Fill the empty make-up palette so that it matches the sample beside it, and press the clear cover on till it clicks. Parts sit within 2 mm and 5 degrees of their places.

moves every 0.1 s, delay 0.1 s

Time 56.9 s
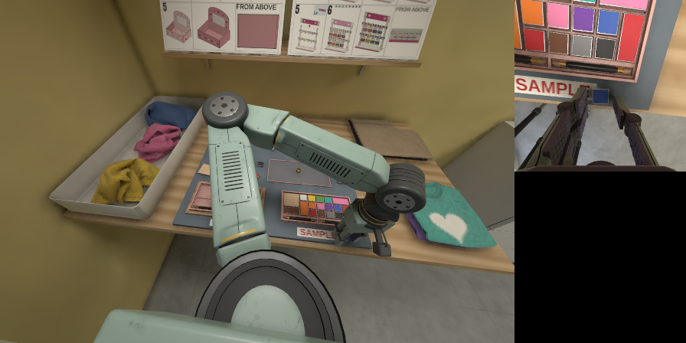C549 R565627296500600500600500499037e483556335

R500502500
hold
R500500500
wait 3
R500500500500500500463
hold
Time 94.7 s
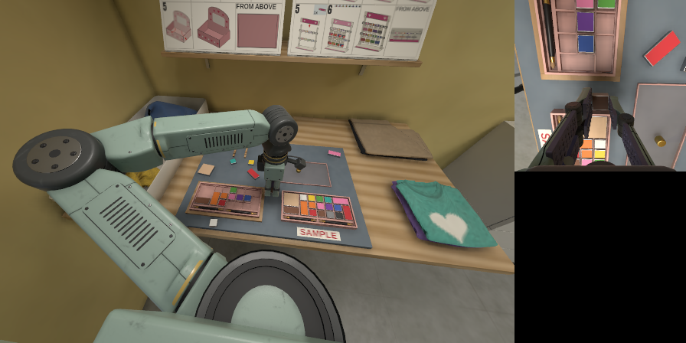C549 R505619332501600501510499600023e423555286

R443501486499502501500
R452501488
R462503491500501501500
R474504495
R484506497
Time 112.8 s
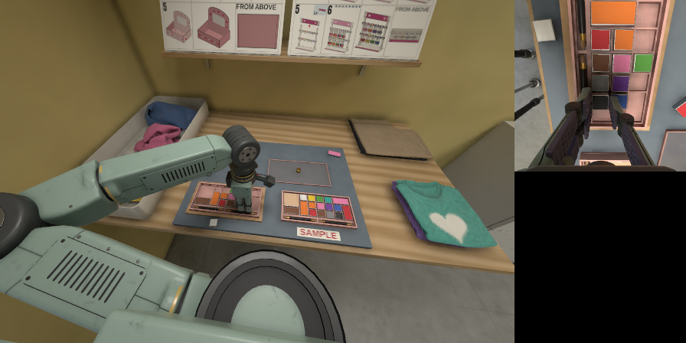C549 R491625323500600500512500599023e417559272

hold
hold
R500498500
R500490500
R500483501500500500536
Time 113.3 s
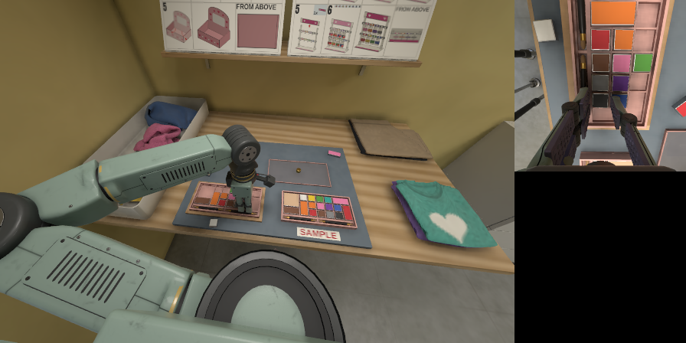C549 R491623323500600500512500599030e417558271

R501485506500496500500
R502493514500491499500
R502498524500485499500
R503499531500479500500
R504499540500473500500
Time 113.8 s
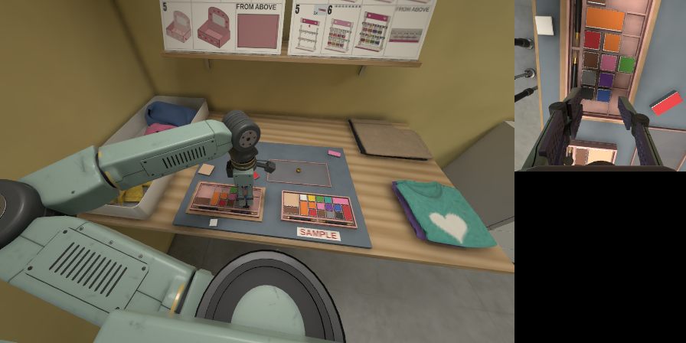C549 R492619333501600500490501600060e420554278

R505499544500471500500
R505500544501471500500
R505501538501474500500
R503502530501480500500
R502503523501485500500
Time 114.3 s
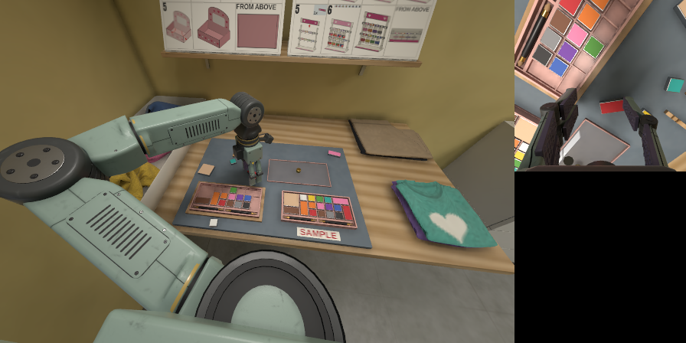C549 R494619352501600499448501585066e426551290

R501505515501490500500
R501506509501494500500
R500507504
R500507501
R500505499
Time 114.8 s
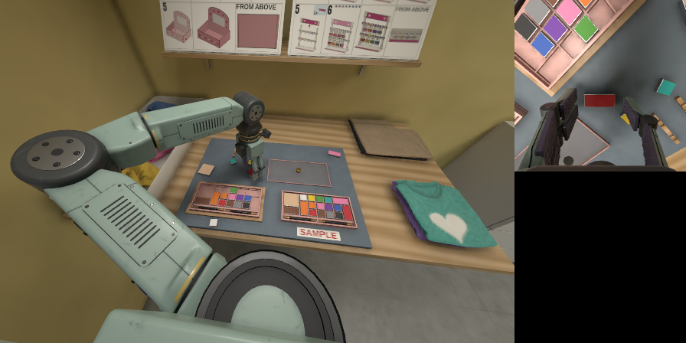C549 R494622358501600500437500577066e429552295

hold
R500500500
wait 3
R501504500499499501500
R501508500
R500509500
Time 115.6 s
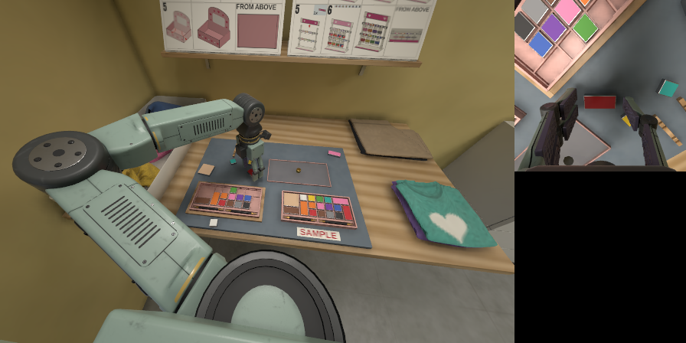C549 R494624358500600500437500577066e429552296

R499507500
R500505500
R500504500
hold
R500501500
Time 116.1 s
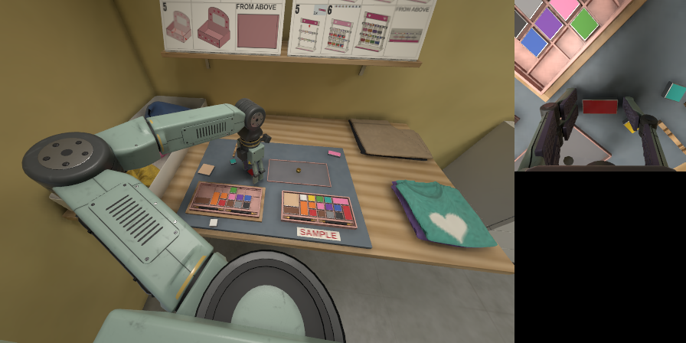C549 R494627358500600500436500577066e429554297

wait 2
R500500500500500500460
R500500499500500500460
R500500500500500500460
R500500500500500500460
R500500500500500500460
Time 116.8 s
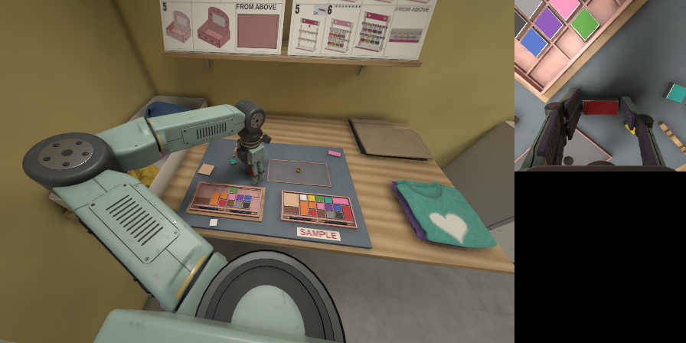C549 R495627358500600500436500577052e429554297

R500500500500500500490
R500500500500500500490
R500500500500500500490
R500495500
R500485500
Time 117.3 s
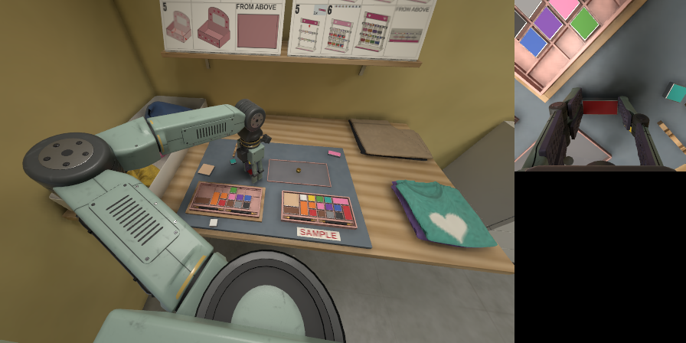C549 R495627358500600500436500577051e429554297

R500481497500502500500
R500485491500506500500
R501490483500512500500e494500490
R502493475500518500500
R502495466500525500500
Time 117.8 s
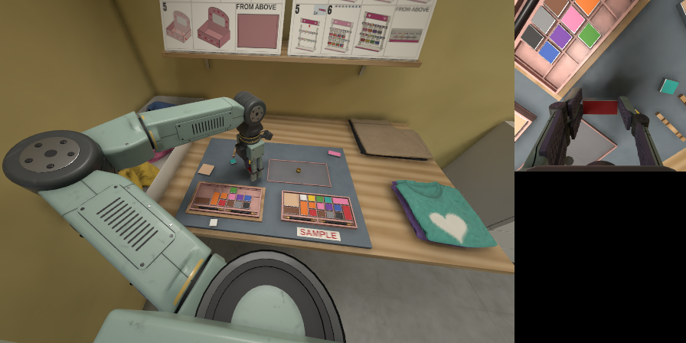C549 R495620354500600500444500583051e428551293

R502498460499529500500
R502499459499530500500
R502501462499528500500
R502502468499524500500
R502503475499518500500
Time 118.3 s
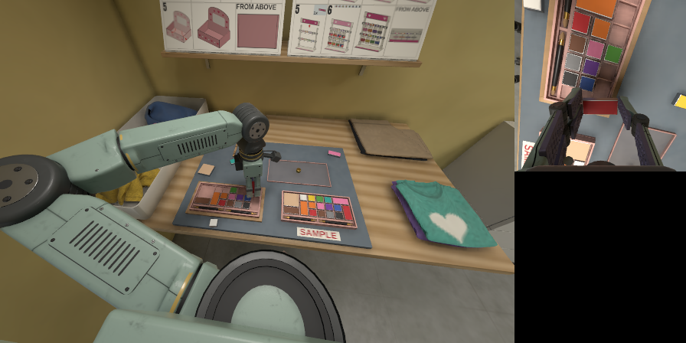C549 R496619335500600500490500599051e422554282

R501504483499512500500
R500505490500508500500
R500506495500504499500
R500507498
R500506499
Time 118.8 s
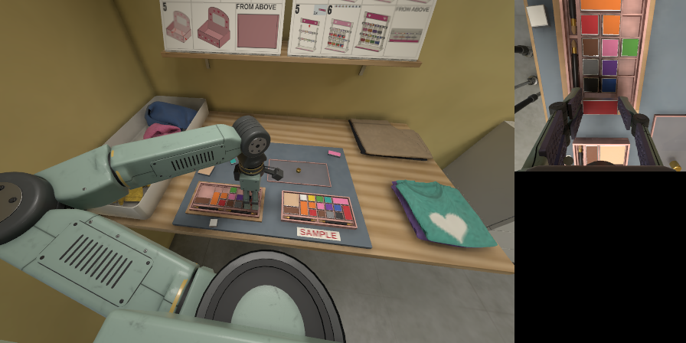C549 R496621326500600500511500599051e419556278

hold
hold
hold
R501503501500501501500
R501505501
R500506501
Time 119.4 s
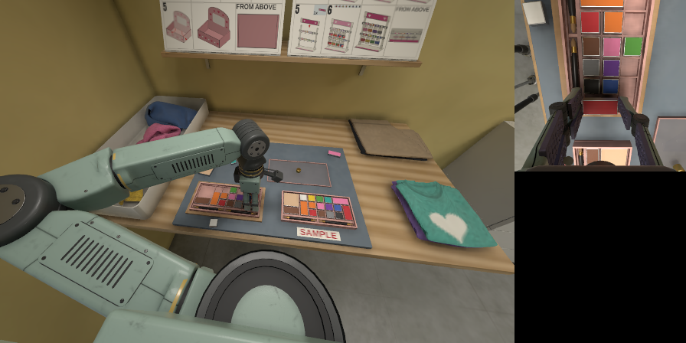C549 R496623326500600500512500599051e419557279

R500504500
R500502500
hold
hold
R500500500500500500510
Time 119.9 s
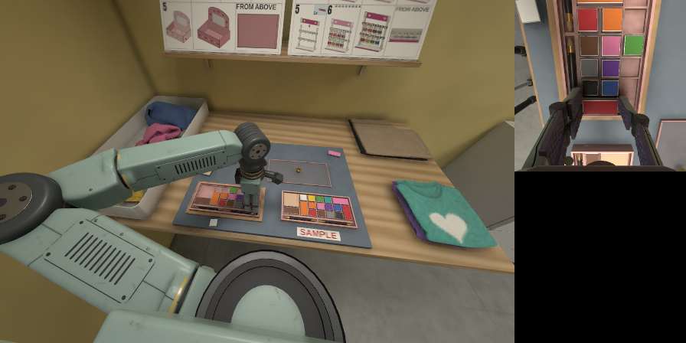C549 R496625326500600500512500599051e419558279

R500500500500500500506
hold
hold
R500499500
R500491500
R501483501500500500480
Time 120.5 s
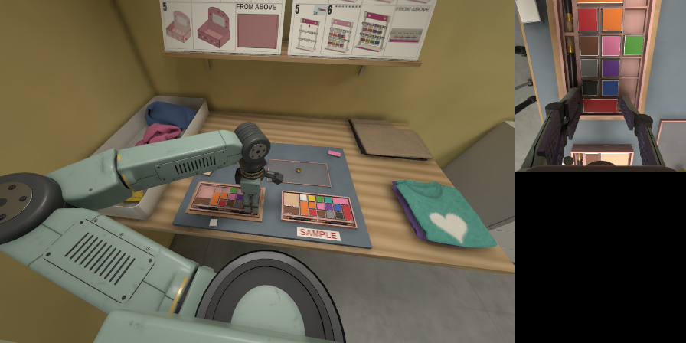C549 R496625326500600500512500599058e419558279

R508485505
R516492511500502500500
R527497519500503500500
R536499526500503500500
R546499533500504500500
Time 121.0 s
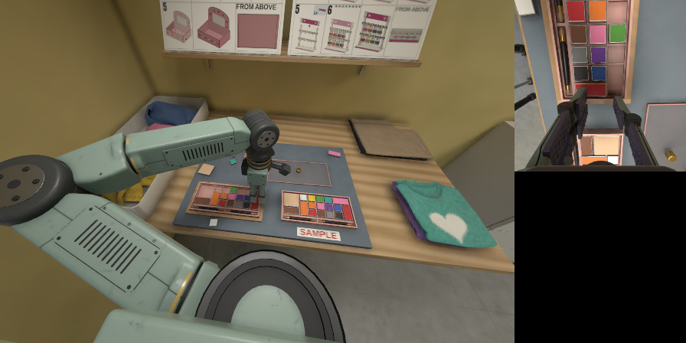C549 R503619331500600500515500599038e424554287

R553499537500504500500
R556499539500505500500
R556500539501505499500
R557500540501505499500
R557500540501505499500
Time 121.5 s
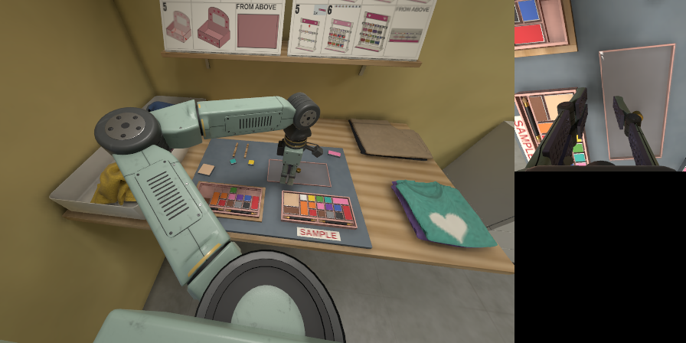C549 R533619352500600499523501597037e453554321

R557500540501505499500
R555500539501505499500
R557500539501505499500
R555501538501504500500
R550501536502504500500
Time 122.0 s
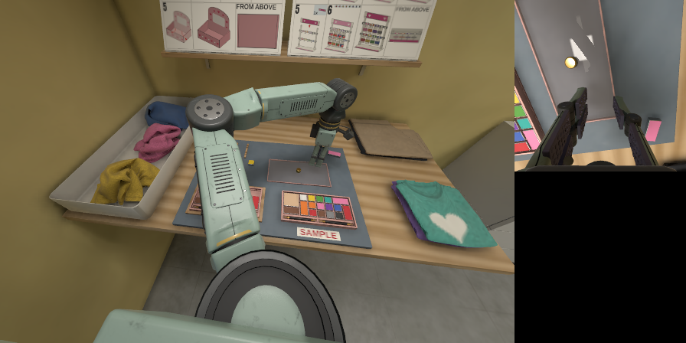C549 R563619372500600498532502595037e485558335

R545501533502504499500
R535503525501503499500
R526504519501502499500
R516505513
R509506509502501500500
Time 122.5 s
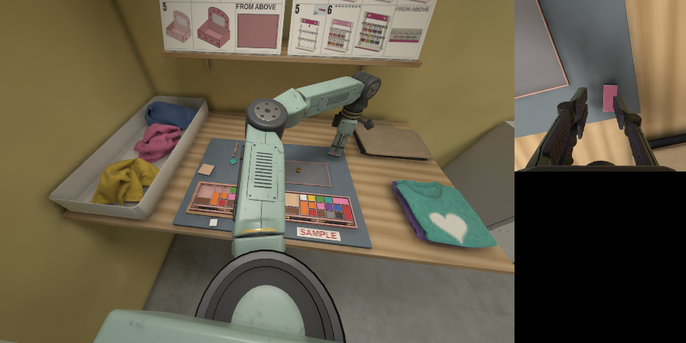C549 R582620385500600498536502593037e506561338

R504507504501501500500
R501507501
R500505500
hold
hold
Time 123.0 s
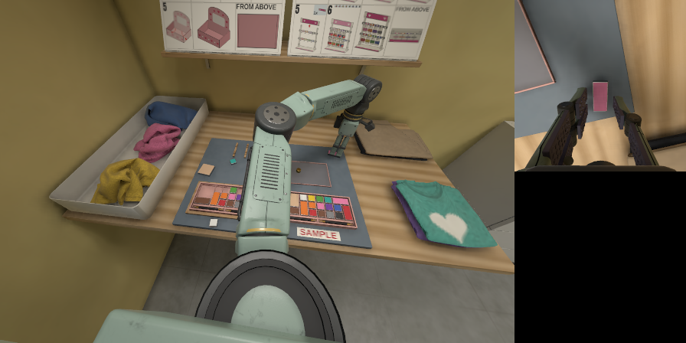C549 R585623388500600499537501593037e509563338

hold
R500503500
R499507500
R499509500501499500500
R500508501
R500505501
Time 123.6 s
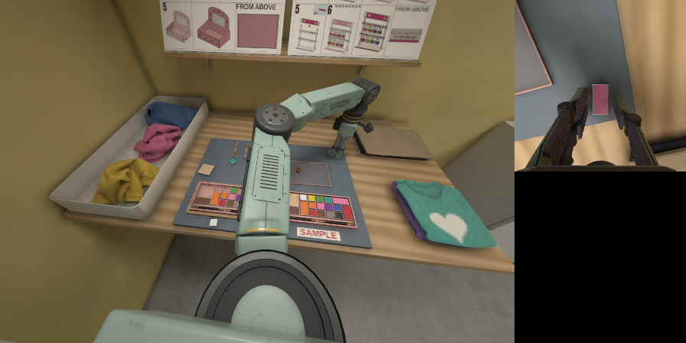C549 R584626388500600500537500593037e509564338

R500504500
hold
hold
hold
R500500500500500500462
hold
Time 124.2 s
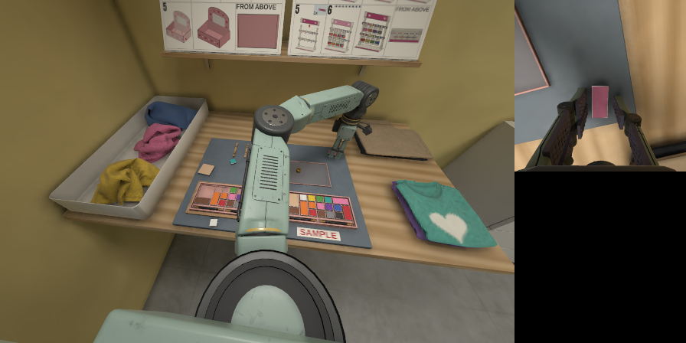C549 R584627388500600500537500593037e509565338

hold
hold
hold
hold
hold
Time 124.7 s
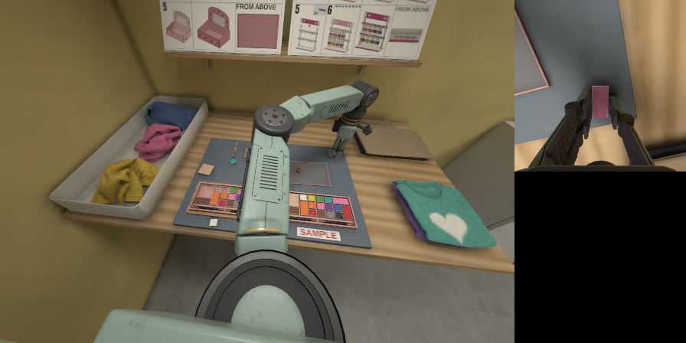C549 R584627388500600500537500593024e509565338

hold
R500495500
R500485500
R496481498
R488485493500499500500
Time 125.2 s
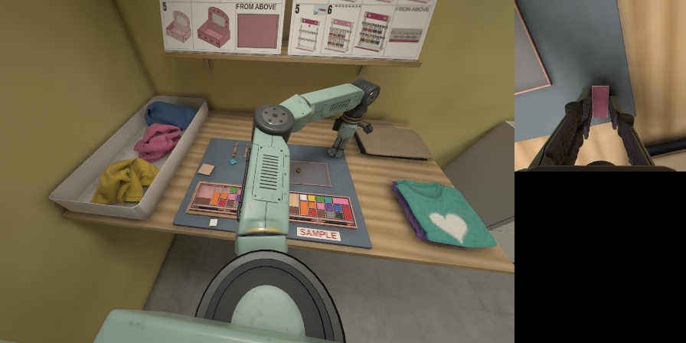C549 R584625388500600500537500593023e509564338

R478491487499498500500
R468493482499498499500
R458495476499497500500
R449497471499496500500
R445499468499495500500
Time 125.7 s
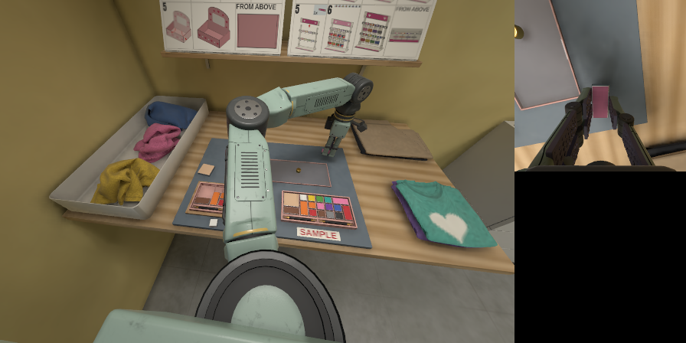C549 R568619378501600501533499594023e484558335

R443500467499495500500
R444500467498495500500
R443500467498495501500
R444500468498496501500
R443500467499496501500
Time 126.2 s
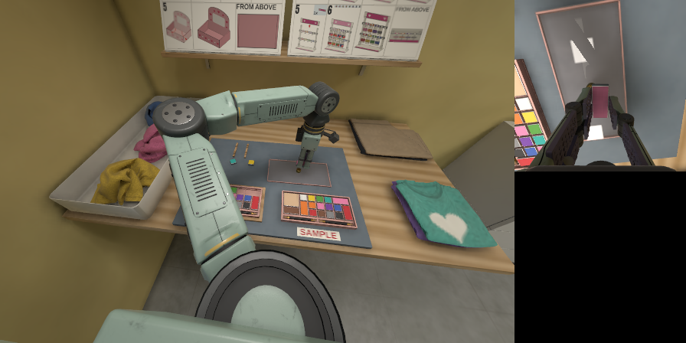C549 R542619363501600501525499597023e459555325

R443500467499495500500
R442500467499495500500
R446500469499495500500
R451500471499496501500
R459502476499497501500
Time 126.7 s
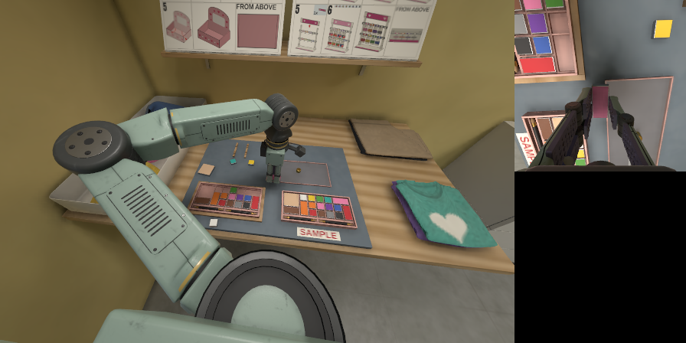C549 R512619346501600501517499599023e433554301

R468503482499497500500
R477504487
R486505492
R493506496
R498507499
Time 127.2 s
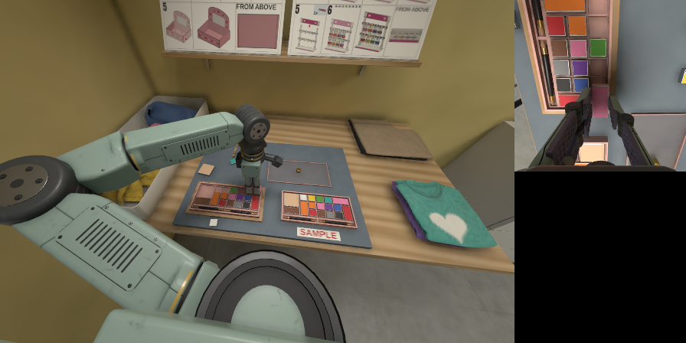C549 R496621337501600500513500599023e422556284

R499506500
hold
hold
hold
R500501500500499501500
R500503500
